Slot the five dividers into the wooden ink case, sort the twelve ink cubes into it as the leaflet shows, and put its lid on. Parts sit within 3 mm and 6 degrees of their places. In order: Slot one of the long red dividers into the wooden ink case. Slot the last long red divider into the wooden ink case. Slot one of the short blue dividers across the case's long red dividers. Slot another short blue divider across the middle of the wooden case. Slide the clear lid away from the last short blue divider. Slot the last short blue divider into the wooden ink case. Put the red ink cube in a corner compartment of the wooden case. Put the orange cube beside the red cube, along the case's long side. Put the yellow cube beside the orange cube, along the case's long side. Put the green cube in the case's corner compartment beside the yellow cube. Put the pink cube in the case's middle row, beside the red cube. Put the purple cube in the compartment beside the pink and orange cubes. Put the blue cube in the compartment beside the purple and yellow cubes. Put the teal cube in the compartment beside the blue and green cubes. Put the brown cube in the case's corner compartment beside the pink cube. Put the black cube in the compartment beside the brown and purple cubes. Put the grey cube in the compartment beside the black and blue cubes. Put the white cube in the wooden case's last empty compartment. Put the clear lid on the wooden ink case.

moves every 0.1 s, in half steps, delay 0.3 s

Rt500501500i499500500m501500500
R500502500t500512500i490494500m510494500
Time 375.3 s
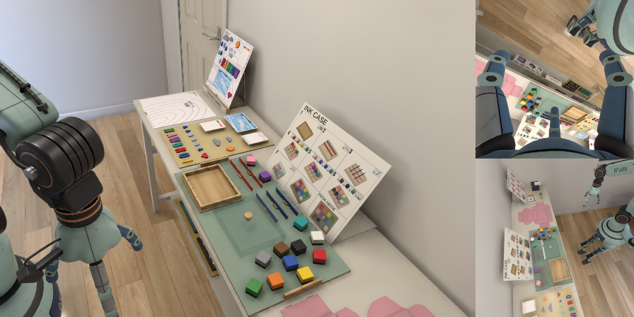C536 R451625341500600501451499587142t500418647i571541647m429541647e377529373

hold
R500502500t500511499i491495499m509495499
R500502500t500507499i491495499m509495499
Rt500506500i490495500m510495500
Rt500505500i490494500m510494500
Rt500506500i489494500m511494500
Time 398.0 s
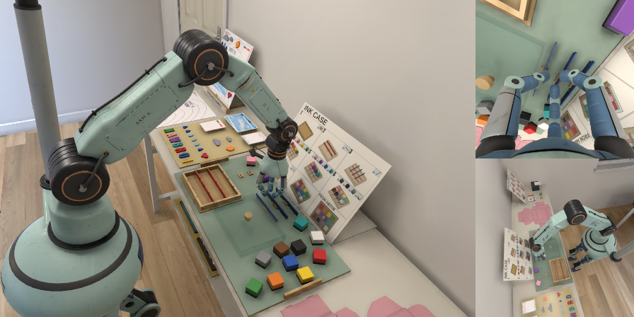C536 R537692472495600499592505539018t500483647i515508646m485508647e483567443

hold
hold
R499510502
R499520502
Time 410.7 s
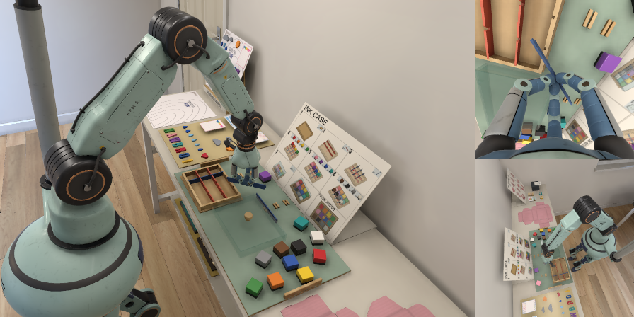C536 R510689484504600506592494538000t500493646i509505647m494503646e468555447

R422502519498446499500
R426504518499458502500
R441516512499474502500
R460526510500486500500
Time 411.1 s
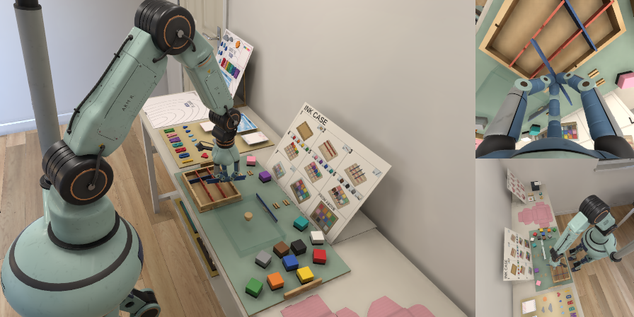C536 R493689488502600506566494575000t500493646i509505647m494503646e461552449

R479520506
hold
hold
hold
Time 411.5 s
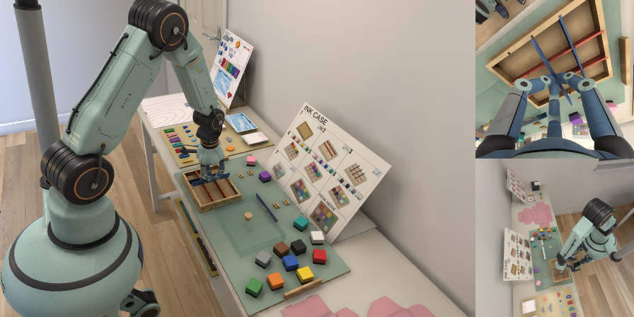C536 R483693490501600506555494583000t500493646i509505647m494503646e459553453

R500500500503496503500
R500500497507492504500
R501504496506492502500
R503506500i483489488
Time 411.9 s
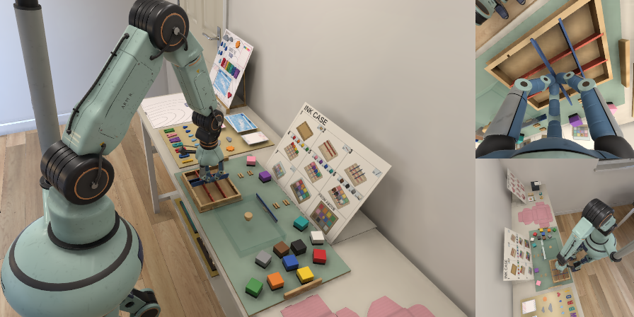C536 R483693490501600507555494583000t500493646i509505647m494503646e459553453

R502508501502498501500
R498508499
R498508499
R500506500
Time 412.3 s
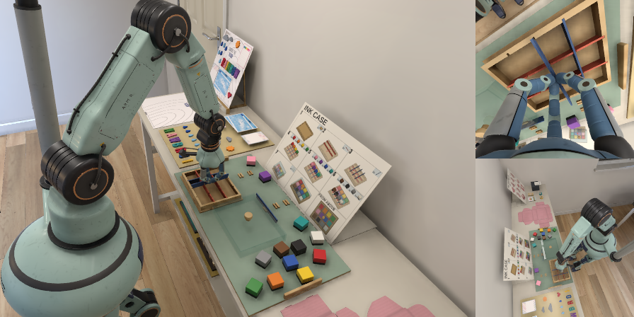C536 R483694490499600510551492585000t500493646i508505647m494503646e460553452

R503506500
R503506500499500502500
R502504501
R499504504
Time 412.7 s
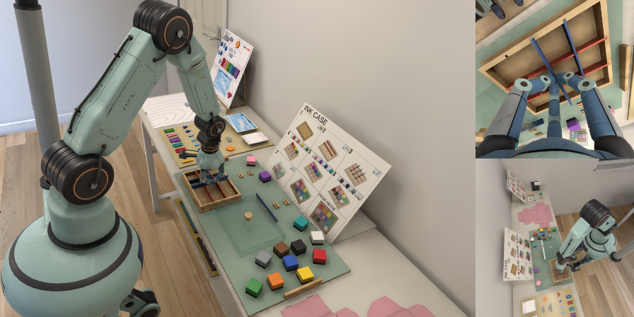C536 R483696490499599510551492585000t500493646i508505647m494502646e461554453

R497506503
R497506500
R497506497
R500504494
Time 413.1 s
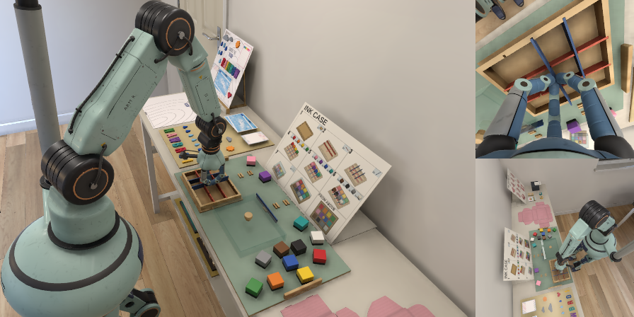C536 R483697490498600510551493585000t500493646i508505647m494502646e462555454

R501506496499500502500
R503508500497500503500t500510495i486489491m513494492
R503508503498500506500t500509496i489491493m511495494
hold
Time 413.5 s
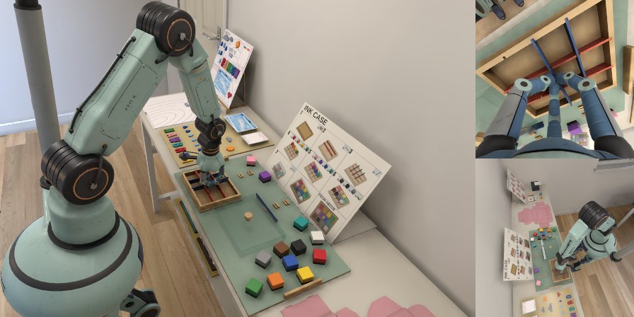C536 R483698489497600509551493586000t500493646i508505647m494503646e463556454

R502502501t500509495i488491492
hold
hold
Rt500506497i492494495m507497496
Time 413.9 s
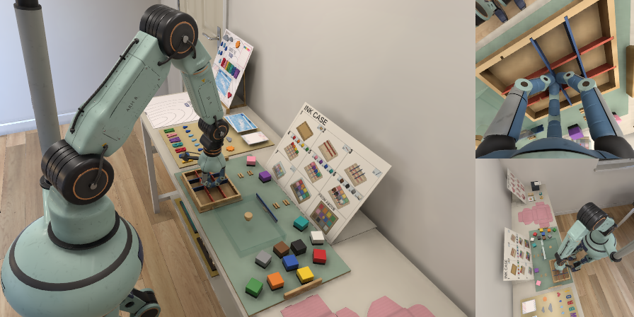C536 R484699490495600508551496586000t500493647i509505647m494503646e464557455

R500500500t500502499i498499499m502499499
R500498500t500499500i501501500m499501500
R500494500t500496500i503502500m497502500
R500492500t500493500i505503500m494504500
R500488500t500498500i501500499m499501500
R502474494t500491500i507504499m492505500
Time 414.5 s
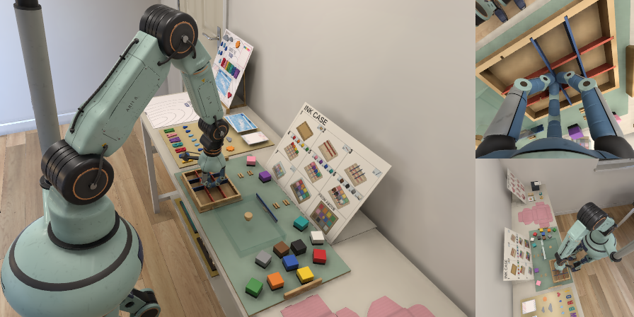C536 R484699490495600508551495586003t500492647i510506647m493503646e464557455

R512458484498500499500t500488500i509505500m489507501
R531448458497500497500m490507500
R549446434496500499500i505503500
R561460418494500498500m497502500
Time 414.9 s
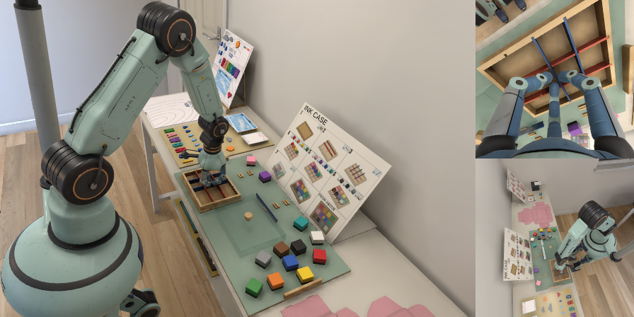C536 R484694489495600508551495586015t500484647i515508646m487506646e462553451

R568478410494500498500
R570492407494500498500
R572498406493500496500
R570502407493500496500
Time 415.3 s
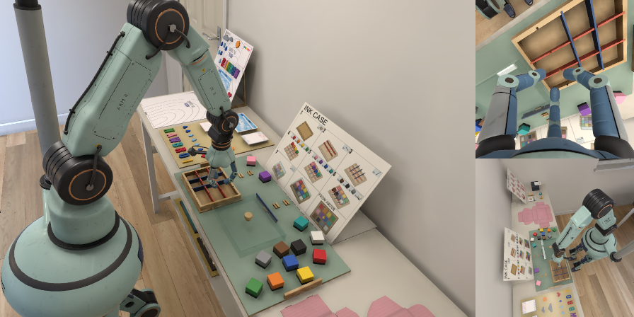C536 R495685474497600506551497586033t500475647i521512647m479512646e462547439

R565504413493500496500
R549516434
R531526461
R516520482
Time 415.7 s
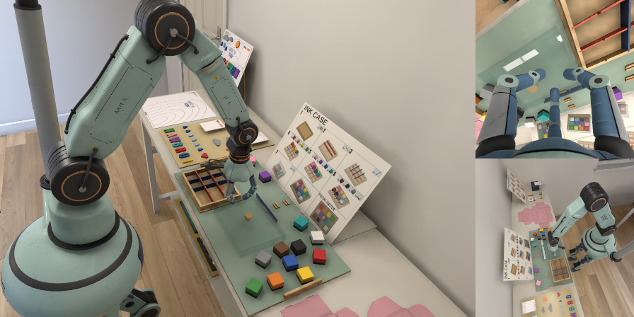C536 R510684454498600502551499586034t500475647i522512646m479512647e468548431

hold
hold
hold
R500514500
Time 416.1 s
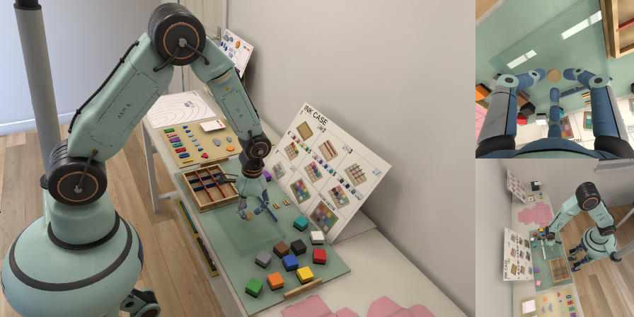C536 R516688446499600501551500586034t500475647i522512646m479512647e472551430

R500526500
R502526501
R502518501t500505500i496498500m504498500
R500512500
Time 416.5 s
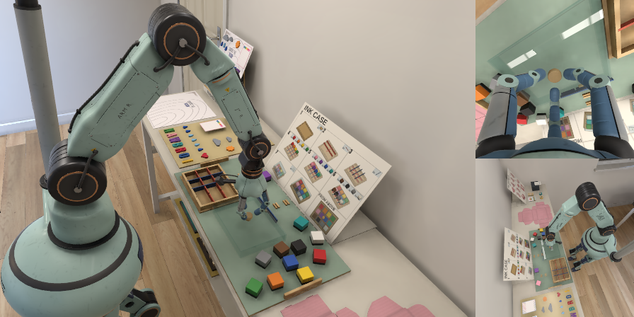C536 R516690446499600500551500586034t500475647i522512646m479512647e474552430

R500506500t500505500i496498500m504498500
R500504500t500505500i496498500m504498500
Rt500505500i496498500m504498500
Rt500500499i496498500m502499500
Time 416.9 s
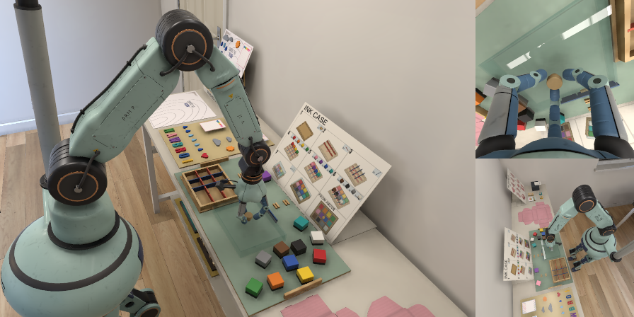C536 R516693446499600500551500586027t500479647i519511646m481511647e476554431

R497500500t500505498i495497498m505497498
R494500498t500513493i485491491m516491491
R487500494t500521489i477486484m525486483
R484500491t500522488i475485482m527484481
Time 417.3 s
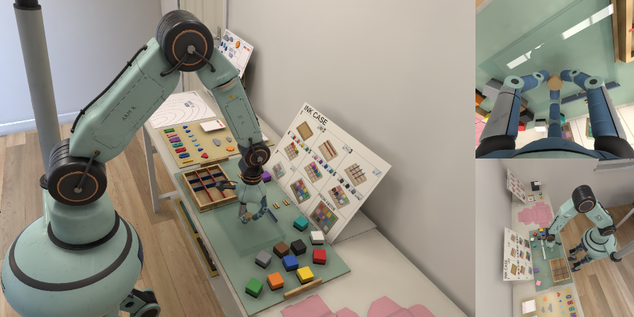C536 R516694446500600500551500586023t500481647i516510647m483510647e476554431

R485498492t500521489i476486483m525485483
R485498492
R485498492
R484500491
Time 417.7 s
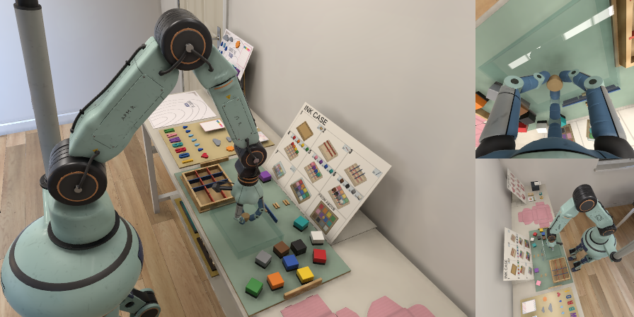C536 R513694445500600500551500586019t500483646i515508646m485510646e475553431

R485500492
R493498496
R496498499t500515493i481490489m519487489
Rt500505498i493496497m507496497
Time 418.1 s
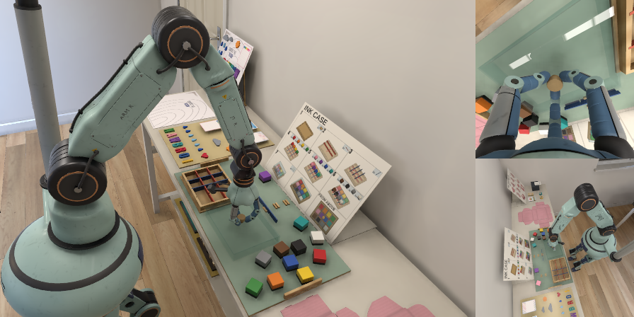C536 R510694443500600500551500586019t500483646i515508646m485510646e474552430

Rt500499500i501500500m499501500
Rt500497500i503501500m498502500
Rt500495500i504502500m496503500
Rt500495500i505503500m496502500
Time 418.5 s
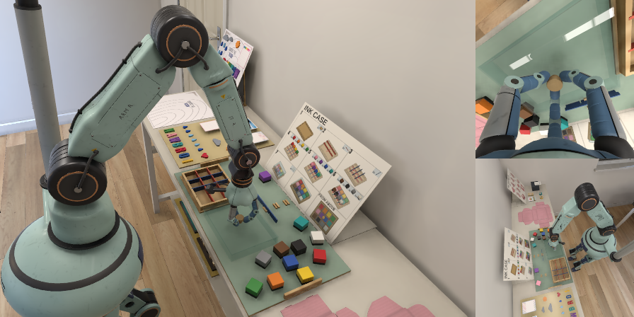C536 R509694443499600500551500586021t500482646i516509646m484510646e473552430

Rt500495500
Rt500498500
Rt500499500i501501500
hold
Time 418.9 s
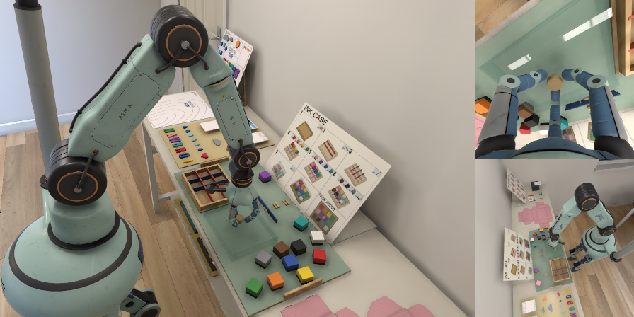C536 R509693443499600500551500586032t500476646i521512646m480513646e473552430

hold
R500498500
R500494500
R500490500
R500488500
R500484500
